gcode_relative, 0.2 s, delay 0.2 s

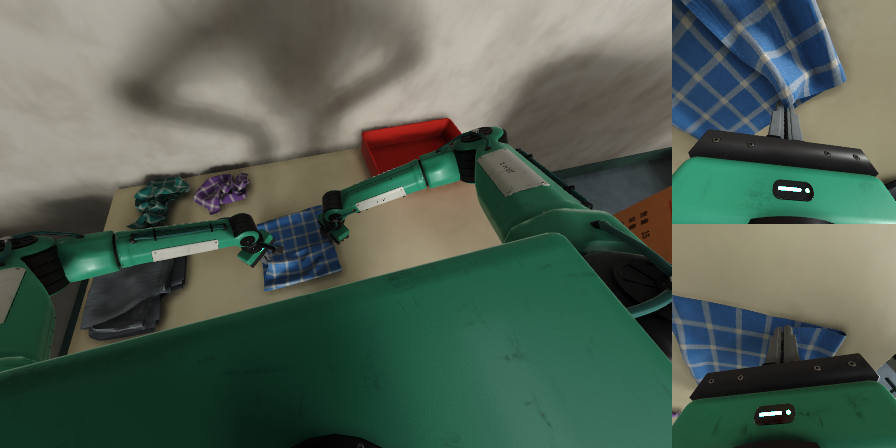R 475 -93 45, -2 5 -100, -91 -42 0, 2. L 459 150 43, -4 -3 -100, -71 71 1, 2. Base. Head -14 60. Camera 121 -16 800, 48 -12 -87, -25 -97 0

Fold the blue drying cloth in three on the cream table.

T1 G91 G1 X4.9 Y-0.1 Z-4.4 A0.0 B0.0 C0.0 S0.1
T2 G91 G1 X4.1 Y-0.4 Z-4.4 A0.0 B0.0 C0.0 S4.4
